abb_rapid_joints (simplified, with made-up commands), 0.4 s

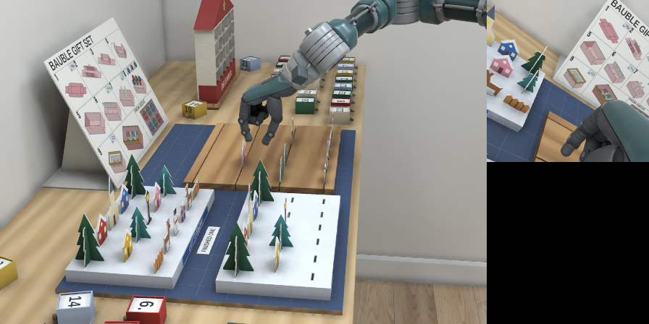R joints 91 40 -98 103 45 -74 84, 626 -107 132, 12 -2 -99, 97 -20 12, 9, tips 15 30 124, 15 64 126, 6 43 74, -10 40 66, -22 40 59. Torso joints 671. Base. Camera 498 1237 654, 11 -91 -39, -99 -11 -2
MoveAbsJ [91.4,39.9,-98.0,103.0,45.3,-74.2,83.9], v10, fine, tool0;
g_MoveTo 9.0;
Set_thumb [14.8,29.7,124.4];
Set_index [15.3,64.0,125.9];
Set_middle [6.2,43.4,74.2];
Set_ring [-9.6,39.9,65.9];
Set_little [-21.7,39.6,59.4];
Set_torso [670.7];
Set_base [0.0,0.0,0.0];

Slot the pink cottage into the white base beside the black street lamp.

MoveAbsJ [90.8,48.5,-99.2,96.8,47.0,-63.2,74.5], v300, fine, tool0;
Set_index [15.3,63.6,125.8];
Set_middle [6.1,43.6,73.8];
Set_ring [-9.7,40.3,66.1];
Set_little [-21.6,39.6,59.5];
Set_torso [668.8];
